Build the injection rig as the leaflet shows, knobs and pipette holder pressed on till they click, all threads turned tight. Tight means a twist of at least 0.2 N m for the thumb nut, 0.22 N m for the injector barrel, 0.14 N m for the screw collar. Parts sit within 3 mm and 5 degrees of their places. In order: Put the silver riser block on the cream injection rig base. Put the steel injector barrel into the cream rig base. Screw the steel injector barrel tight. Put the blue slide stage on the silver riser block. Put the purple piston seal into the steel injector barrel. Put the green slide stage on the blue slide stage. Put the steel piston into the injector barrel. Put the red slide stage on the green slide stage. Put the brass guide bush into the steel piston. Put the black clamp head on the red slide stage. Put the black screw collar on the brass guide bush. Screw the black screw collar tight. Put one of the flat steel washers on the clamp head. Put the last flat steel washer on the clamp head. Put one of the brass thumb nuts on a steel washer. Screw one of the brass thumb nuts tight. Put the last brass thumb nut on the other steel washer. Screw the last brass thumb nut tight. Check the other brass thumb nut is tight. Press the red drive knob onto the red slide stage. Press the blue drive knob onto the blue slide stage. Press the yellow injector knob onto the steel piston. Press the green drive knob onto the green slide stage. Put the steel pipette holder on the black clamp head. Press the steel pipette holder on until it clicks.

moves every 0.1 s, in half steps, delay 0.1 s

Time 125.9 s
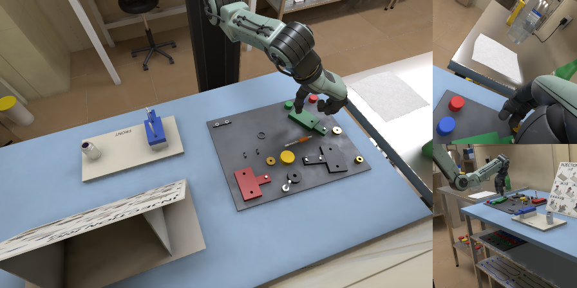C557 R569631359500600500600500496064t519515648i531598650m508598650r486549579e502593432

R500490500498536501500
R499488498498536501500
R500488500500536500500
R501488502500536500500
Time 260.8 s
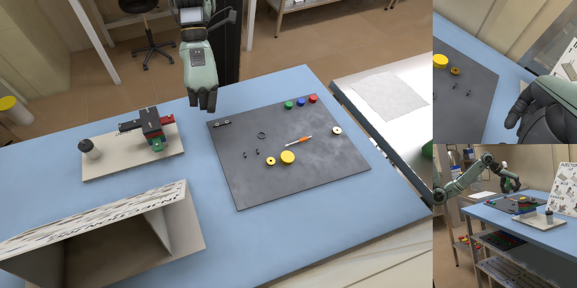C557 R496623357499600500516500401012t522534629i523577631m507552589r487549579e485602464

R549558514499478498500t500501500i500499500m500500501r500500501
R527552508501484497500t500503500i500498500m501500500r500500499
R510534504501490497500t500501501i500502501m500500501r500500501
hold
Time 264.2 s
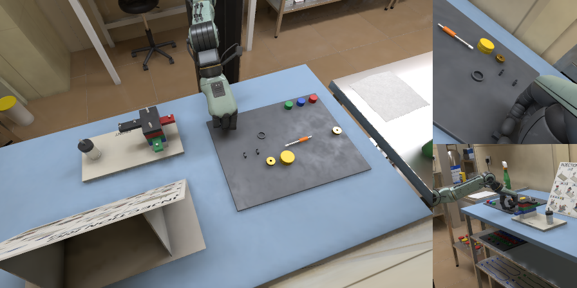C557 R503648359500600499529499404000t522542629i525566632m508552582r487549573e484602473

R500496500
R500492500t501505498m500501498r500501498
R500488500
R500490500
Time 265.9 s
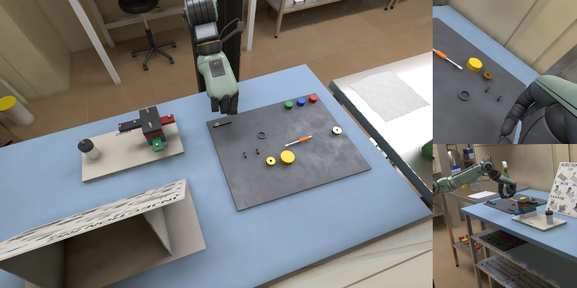C557 R503628359500600499529499404000t522542629i525566631m508553578r487550569e484585472

R500476500e501462502
hold
hold
hold
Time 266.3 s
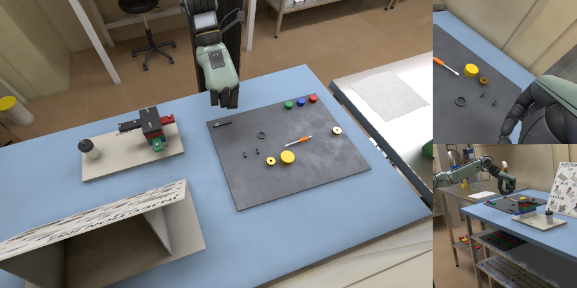C557 R503624359500600500529499404000t522542629i525566631m508553578r487550569e484580472

hold
R497496499500502500500
R493482499500512500500
R488466498500524500500
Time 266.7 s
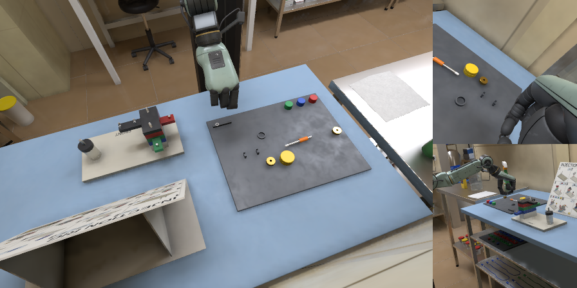C557 R503623359500600500527499404000t522542629i525566631m508553578r487550569e484580472

R480462500500532500500
R469464498501536502500
R462468496501536502500
R458472494500536500500
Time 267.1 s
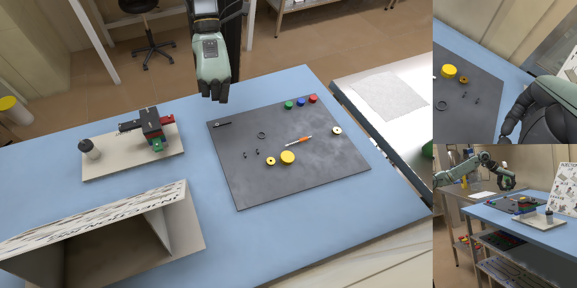C557 R497615359500600499502499400000t522542629i525565631m508553578r487550569e484580472

R456474494500536500500
R455476495501536502500
R455480495501536502500
R455482495501536502500
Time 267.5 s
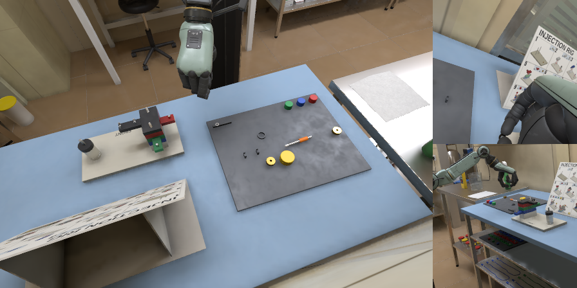C557 R487609358500600499474499404000t522542629i525565631m508553578r487550569e484580470

R453482496501538502500
R452484494501538502500
R452486494503536501500
R450488495503536501500
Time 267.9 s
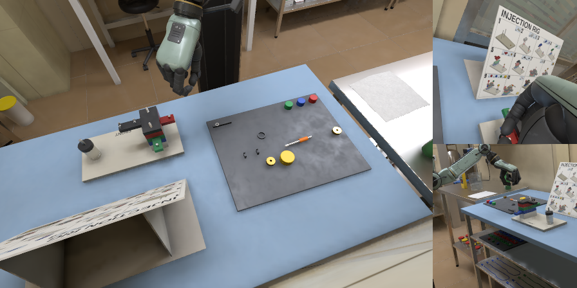C557 R477606357500600499447499415000t522542629i525565631m508553578r487550569e485580464

R450490495500536500500
R450492495500536500500
R450492495501536502500
R450494495501536502500t502505498
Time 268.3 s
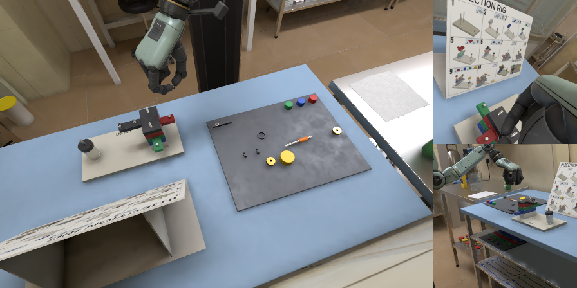C557 R466604356501600500426500433000t522542629i525565631m508553578r487550569e484579458

R450498495501536502500
R450502495501536502500
R451508497501536502500
R455514495500536500500
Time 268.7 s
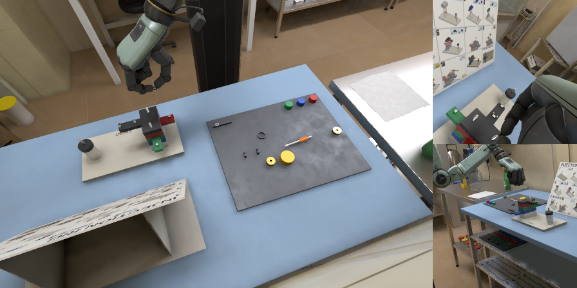C557 R454604355500600500410500457000t523542629i525565631m508553578r487550569e483578451

R465524495500534500500
R475530497501532502500
R489522500501518502500
R497506499501506502500
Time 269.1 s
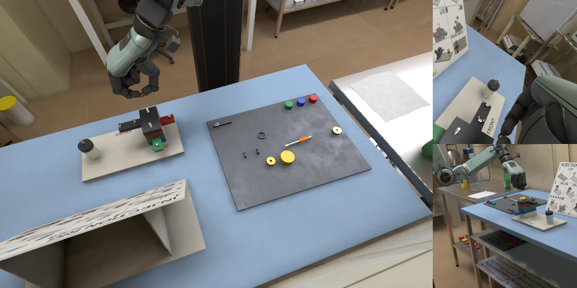C557 R447609354500600500402500480000t523542629i525565631m508553578r487550569e483577446

R500500500
hold
hold
hold
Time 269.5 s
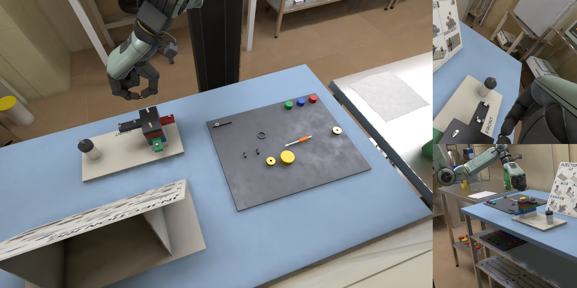C557 R447609354500600500402500481000t523542629i525565631m508553578r487550569e483577446

R501522502
R499544503
R499546503
R500536500
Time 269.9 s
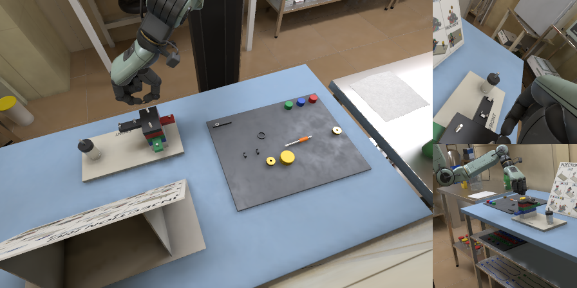C557 R447617354500600500402500481000t523542629i525565631m508553578r487550569e483577448

R500524500
R500512500
R501508502
R501508502
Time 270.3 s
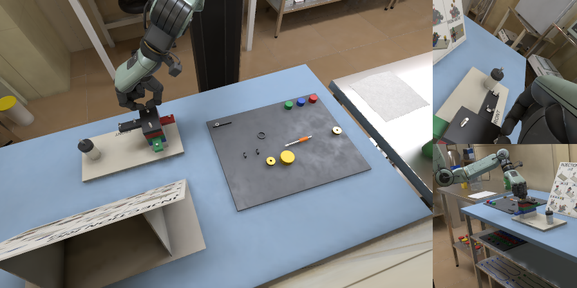C557 R447620354500600500402500481000t523542629i525565631m508553578r487550569e483578449

R500504500
hold
hold
R500508500
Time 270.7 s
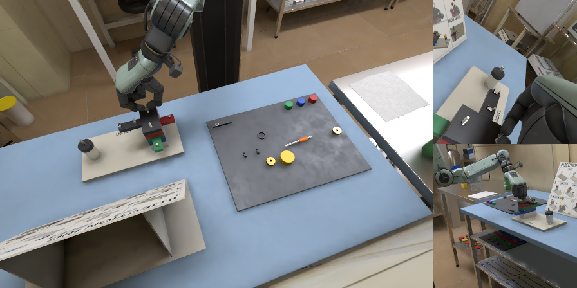C557 R447621354500600500402500481000t523542629i525565631m508553578r487550569e483578449

R500516500
R500516500
R500512500
hold
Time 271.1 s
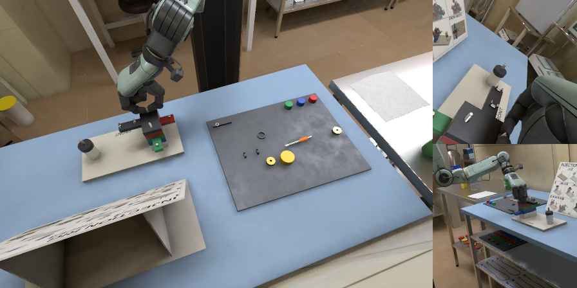C557 R447624354499600500402499481000t523542629i525565631m508553578r487550569e483578449

hold
Rt500503499i500498499
Rt499500500i500499500
Rt500499500i500501500
hold
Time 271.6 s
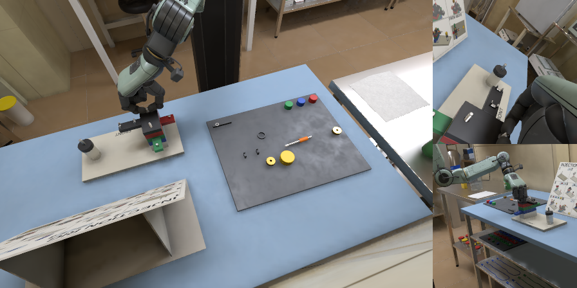C557 R447624354500600500402499481000t523542629i525565631m508553578r487550569e483578449

Rt500498500i500502500
R500502500i500503500
Rt500493501i499507501m500500501r500500501
Rt500492501i498511501m500499505r500499505
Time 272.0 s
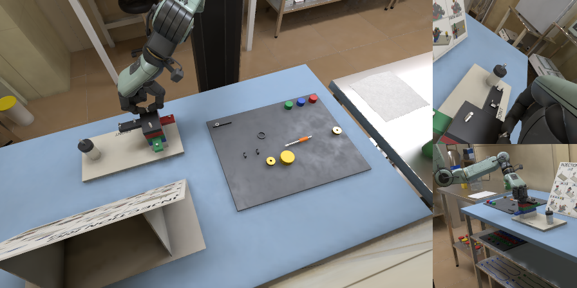C557 R447624354500600500402500481002t523540629i525568630m508553578r487550570e483578449

Rt500493500i498510500m500500507r500499507
Rt499495500i498508500m500500507r500499507
Rt499499500i499502501m500500507r500499506
R500500500t499504500i500498501
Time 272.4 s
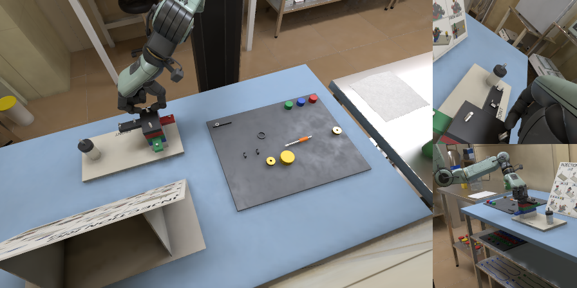C557 R447624354500600500402500481013t522533629i523577630m508552587r487549578e483578449

R500498500
R500500500t500501500i500499500
Rt501501499i501498499m500500499r500500499
Rt501502498i501496498m500500496r500500496
hold
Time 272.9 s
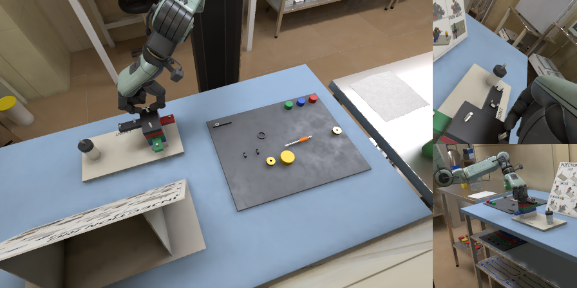C557 R447624354500600500402500481007t523537628i524574630m508552588r487548578e483578449

R500488500500498500500t500502500i500498500r500500498
R500466500t499499501i499502501m500500501r500500501
R504456500500490500500t500498501i499505501m500500503r500500503
R513456501500476500500t500497501i499505501r500500503
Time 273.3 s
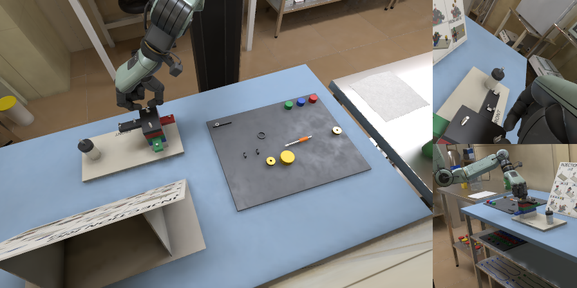C557 R447618354500600500403500477006t522538628i524574630m508552587r487548578e483578449

R525464503500466500500m500500503
R536472502500464500500
R543482504500464500500
R545488503499464498500
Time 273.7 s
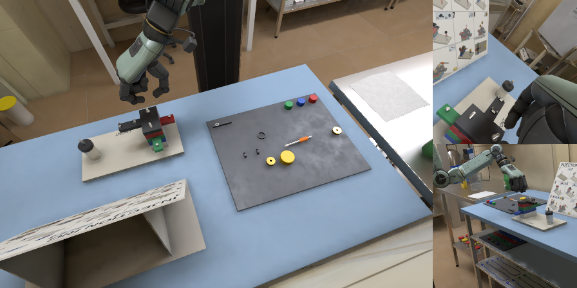C557 R455611355499600500412499452010t523536629i523577631m508552590r487548579e484579456

R545492503501466497500
R546496502500466500500
R546502502500464500500
R546502502499464498500
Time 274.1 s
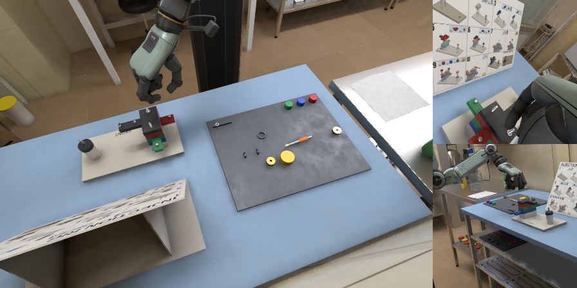C557 R465610355499600500429499430010t523536629i523577631m508552590r487548579e484580461

R545506505499466498500
R545508503499466498500
R545512503499464498500
R545514503499464498500
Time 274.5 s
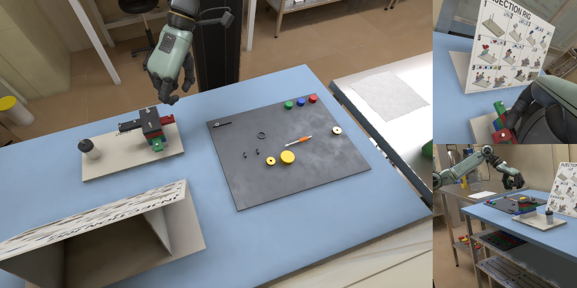C557 R476612356500600500450500413010t523536629i523577631m508552590r487548579e484580467

R545516503500464500500
R542518502500466500500
R540522503499466498500
R538526504499464498500
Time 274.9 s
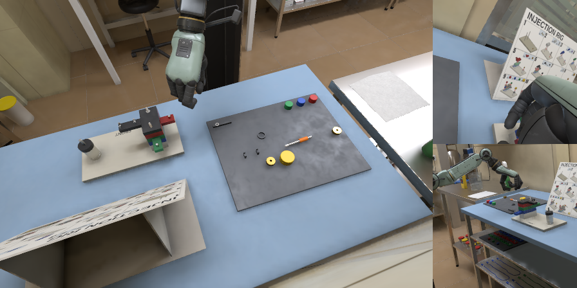C557 R485616356499600500476500403010t523536629i523577631m508552590r487548579e484580470

R536530502499464498500
R533534501499466498500
R527538502501466497500
R522540502501464497500
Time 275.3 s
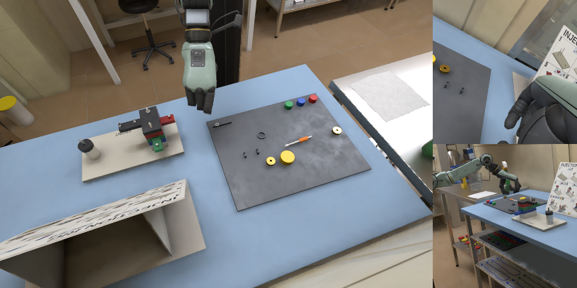C557 R493624357500600500503500400010t523536629i523577631m508552590r487548579e484580472

R518542501499464498500
R512544502499466498500
R504534500500474500500
R500516500500488500500
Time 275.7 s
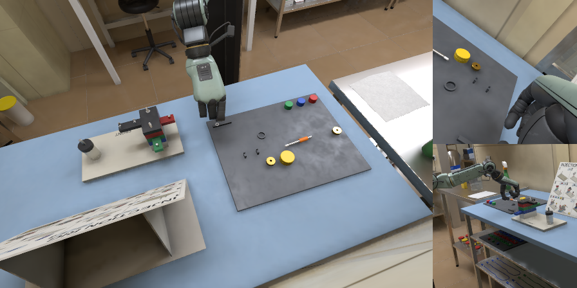C557 R496632357500600500528500404010t523536629i523577631m508552590r487548579e484580471

hold
hold
hold
R500500500
R500504500
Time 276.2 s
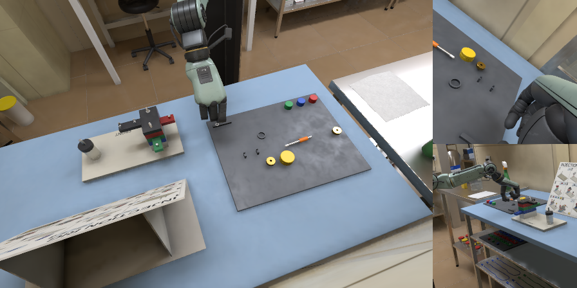C557 R496633357500600500529500404010t523536629i523577631m508552590r487548579e484580471

R500526500
R500546500
R499552498498500501500
R499548498
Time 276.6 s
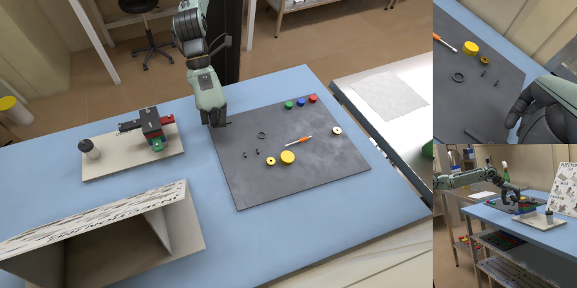C557 R495641357500600500529500404010t523536629i523577631m508552590r487548579e484580470

R500540500
R501530502
R501516502
hold
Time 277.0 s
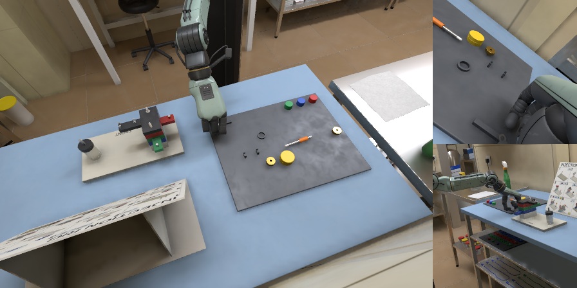C557 R496648357500600500529500404010t523536629i523577631m508552590r487548579e484580470

hold
Rt500502500i500498500
Rt500505500i501495500
hold
Ri501495500
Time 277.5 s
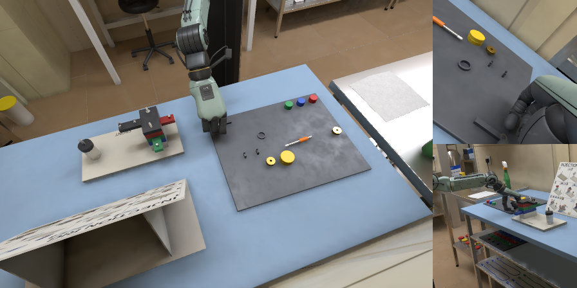C557 R496648357500600500529500404004t523540629i524573631m508552590r487548579e484580470

Ri500495500
Ri500495500
Rt499502500i500495500
Rt500504500i501495500
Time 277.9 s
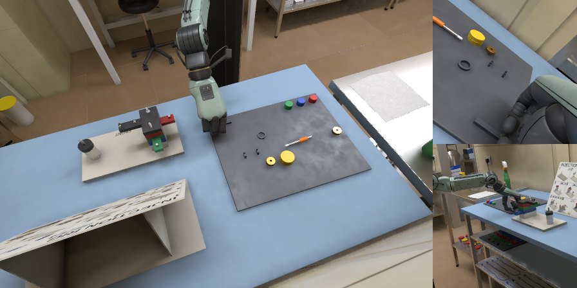C557 R496648357500600500529500404000t522541629i524568631m508552590r487548579e484580470

Rt500504500i501495500
Rt500500499i500499499
Rt500502498i500497498m500500498r500500499
Rt501504497i501496497m500499496r500500496
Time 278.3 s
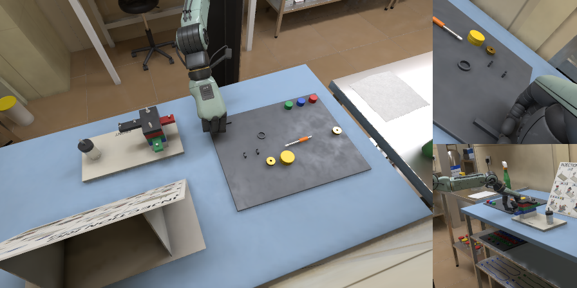C557 R496648357500600500529500404000t522542629i525566631m508552589r487548579e484580470

Ri501497498
Ri501496498m500500496r500500496
Rt500505498m500500496r500500497
Rm500500496r500500497
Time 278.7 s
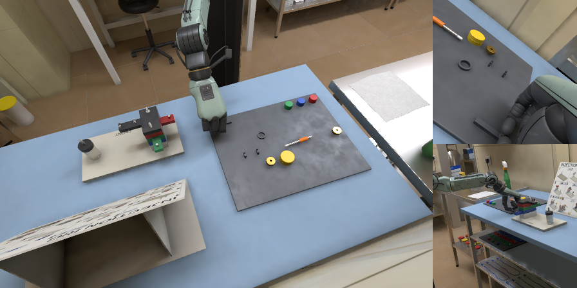C557 R496648357500600500529500404000t523542629i525566631m508552584r487549574e484580470

Rm500500496r500501497
hold
R499498498m500501497r500501498
R499494498
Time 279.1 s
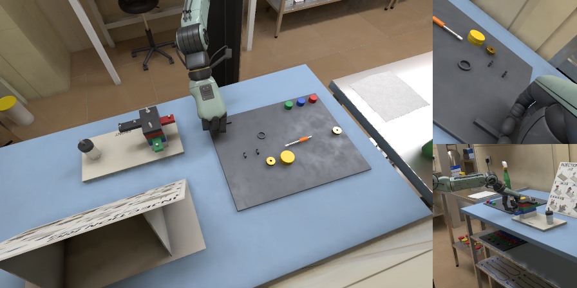C557 R496648357500600500529500404000t522542629i525566631m508552580r487550571e484580470

R500490500m500501498r500501498
R500486500
R498476501
R493464499500502500500
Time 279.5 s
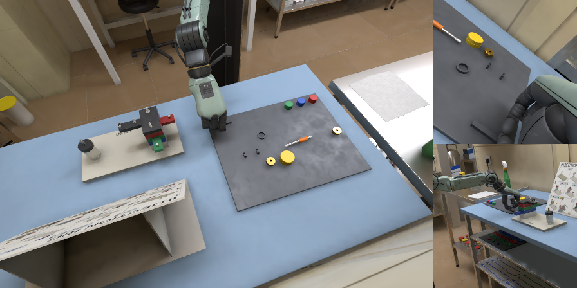C557 R495644357500600499529500404000t522542629i525566631m508553578r487551569e484580471

R479452491500506500500
R461442484502508499500
R442440474502508499500
R430440468500508500500
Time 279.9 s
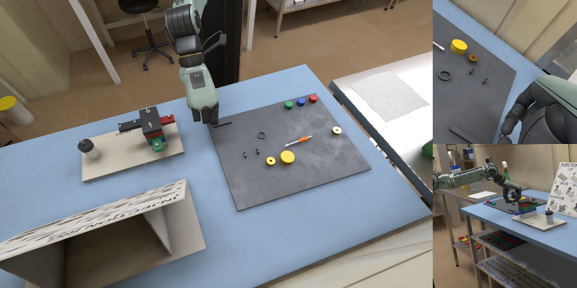C557 R487632354500600500524499403000t522542629i525566631m508553578r487551569e484580467

R423444465500508500500
R418450465501510502500
R418454465501510502500
R419456467502510499500
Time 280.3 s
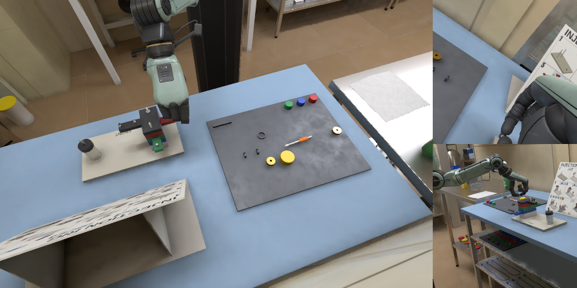C557 R469621346500600499517499401000t522543629i525566631m508553578r487551569e481579457

R424462469502508499500
R434470471501506502500
R445476477501506502500
R459482485501506502500
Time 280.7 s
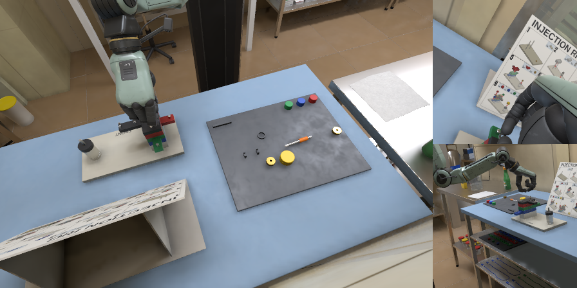C557 R454614340501600500512500401000t522543629i525566631m508553578r487551569e475577447

R479490491
hold
hold
hold
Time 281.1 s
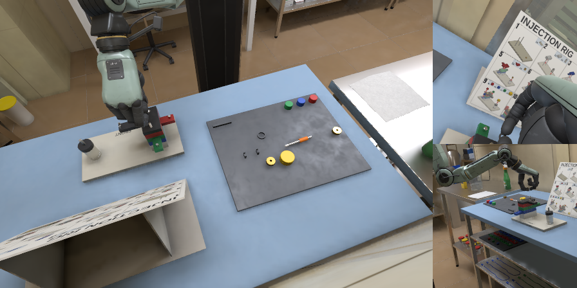C557 R451612339500600500510500401000t522543629i525566631m508553578r487551569e474576445

R500516500
R498530501
R498530501
R501524502
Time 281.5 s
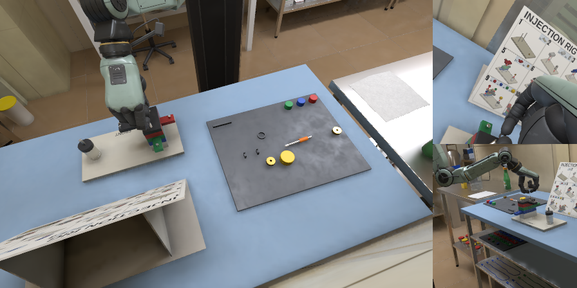C557 R451617339500600500510500401000t522543629i525566631m508553578r487551569e475577446

R501518502
R500512500
R500508500498500501500
R500508500
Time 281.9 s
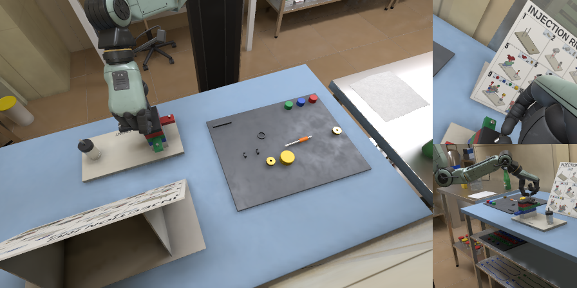C557 R451620339500600500510500401000t522543629i525566631m508553578r487551569e475577447

hold
hold
hold
R500508500
R500516500
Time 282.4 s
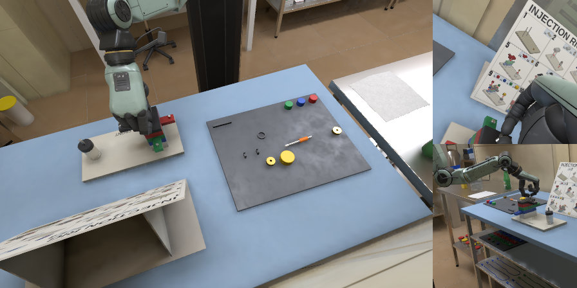C557 R451621339500600500510500401000t522543629i525566631m508553578r487551569e475577447

R500516500
R500512500
hold
hold
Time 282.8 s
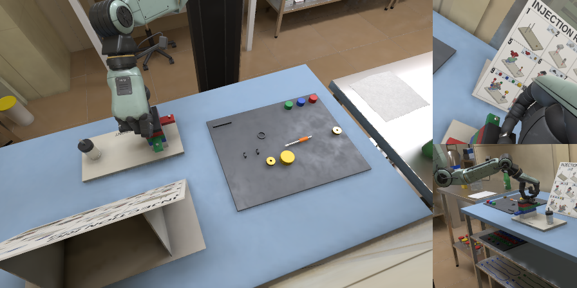C557 R451624339500600500510500401000t522542629i525565630m508553578r487551569e475577448

Rt501503499i500498499
Rt500501500i500499500
Rt500499500i500501500
hold
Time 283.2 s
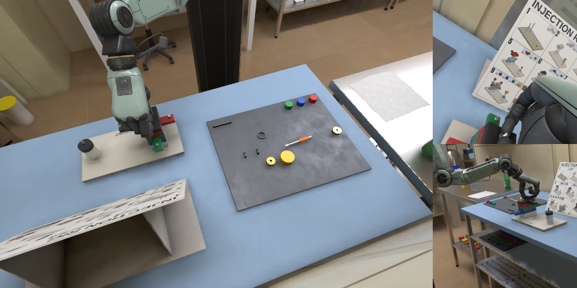C557 R451624339500600500510500401000t522542629i525565630m508553578r487551569e475577448

Rt500498500i500502500
hold
Rt500496500i499504500
Rt500493501i499510501m500500503r500499503
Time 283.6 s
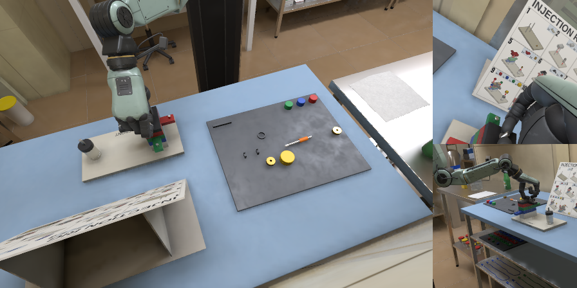C557 R451624339500600500510500401000t522541629i525567630m508553578r487551569e475577448

Rt500493501i498511501m500500507r500499506
R500500500t500494500i498509500m500500507r500499507
Ri499505500m500500507r500499506
R499500503i500499500m500500505r500499504
